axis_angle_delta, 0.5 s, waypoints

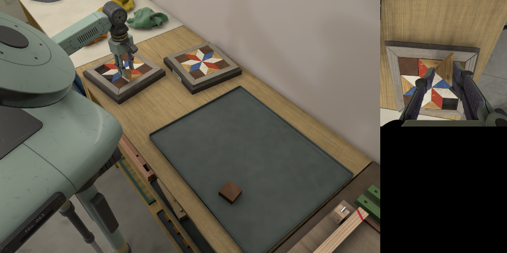R 639 261 109, 0 0 -100, -99 11 0, 38. Base. Camera -35 -512 882, 54 36 -76, 55 -83 -1

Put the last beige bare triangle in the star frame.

position: -2.6 8.8 -1.7; rotation: 0.06 -0.03 -1.00 4.0; gripper: 2.9
base: 0.0 0.0 0.0
